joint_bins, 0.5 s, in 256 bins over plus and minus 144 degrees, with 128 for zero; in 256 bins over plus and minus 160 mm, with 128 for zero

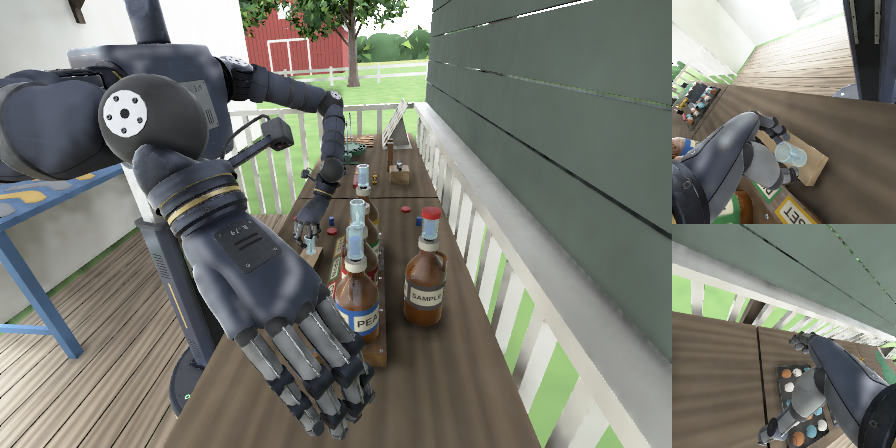R joints 91 65 -90 85 66 -62 44, 631 -441 347, 0 0 -100, 95 -30 0, 96, tips 15 -26 115, 21 120 115, 4 120 116, -13 121 113, -28 116 93. L joints 63 50 -106 110 94 -39 -62, 329 116 84, 0 0 -100, 33 95 0, 42, tips 15 -19 125, 23 -76 126, 7 -76 126, -10 -40 66, -21 -39 59. Torso joints 784. Base. Camera 753 -597 583, -37 80 -48, 92 39 -6

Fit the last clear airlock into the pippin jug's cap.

128 128 128 128 128 128 128 255 128 128 128 128 128 128 128 128 128 128 128 128 128 128 128 128 128 128 128 128 128 128 31 129 113 125 128 137 127 127 138 126 128 128 127 128 128 128 128 128 128 128
